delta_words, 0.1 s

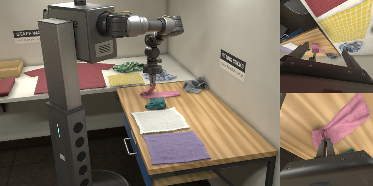R 59 728 1999, 0 100 0, 92 0 -40, 6. L -258 603 2251, 50 82 -27, 48 0 88, 109. Base. Camera 1608, -1 37 93, 100 3 0

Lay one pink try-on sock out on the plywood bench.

R right 14 down 18 near 10 ccw 3 close 1 L right 0
